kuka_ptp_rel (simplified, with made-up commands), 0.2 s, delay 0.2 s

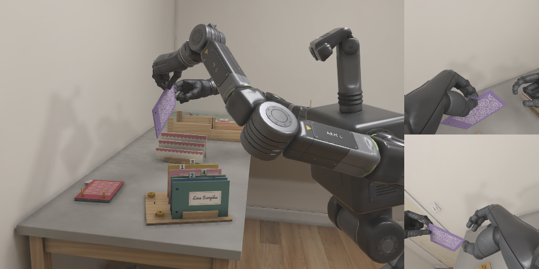R joints 109 87 -74 122 -99 31 -83, 517 -272 319, 44 86 -27, 90 -43 9, 28, tips 15 25 124, 24 68 125, 6 68 125, -10 41 66, -21 40 59. L joints 113 6 -57 72 74 -70 54, 572 -143 364, 0 -57 -82, -91 35 -24, 0, tips 15 -42 124, 22 -53 125, 7 -53 125, -10 -43 56, -22 -42 50. Torso joints 165. Base. Camera 633 942 477, -15 -96 -23, -99 15 4

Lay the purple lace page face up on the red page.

R: PTP_REL {A1 0.01, A2 0.01, A3 0.01, A4 -0.01, A5 0.05, A6 0.02, A7 -0.04}
R: GRIP(28.1)
L: PTP_REL {A1 0.05, A2 0.01, A3 0.00, A4 0.02, A5 -0.06, A6 -0.14, A7 0.28}
L: GRIP(0.2)
